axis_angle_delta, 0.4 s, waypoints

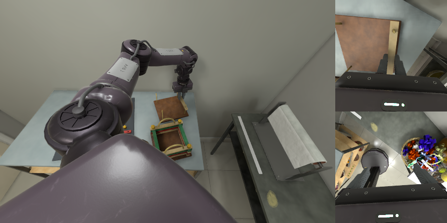R 380 -342 415, 0 0 -100, 0 -100 0, 110. L 550 460 80, -1 0 -100, 92 -40 -1, 16. Base. Head 50 52. Camera 103 58 696, 39 47 -79, 77 -64 0

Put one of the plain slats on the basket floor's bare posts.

right position: 0.0 0.0 0.0
left position: 0.1 0.0 -5.1; rotation: 0.49 -0.85 -0.21 0.1; gripper: 0.0
base: 0.0 0.0 0.0
head: -0.1 0.0
